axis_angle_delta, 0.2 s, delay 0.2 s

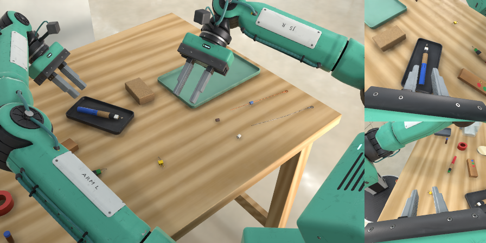R 461 262 180, -64 43 -64, 46 88 14, 30. L 591 546 83, -19 -69 -70, -97 26 0, 27. Camera -198 248 706, 73 2 -68, 3 -100 0

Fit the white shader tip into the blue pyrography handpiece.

right position: 0.0 0.0 0.0
left position: 0.0 0.0 0.7
